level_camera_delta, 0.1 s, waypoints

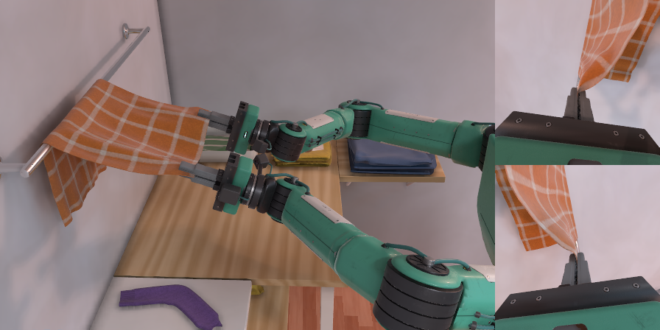R -134 532 1118, -94 -33 10, 33 -94 -2, 2. L -151 532 882, -93 -34 9, -34 94 4, 2. Base. Camera 1807, -3 51 86, 100 6 0

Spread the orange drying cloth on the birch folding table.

R555465487499500481498 L556466488498500481499 B500501500
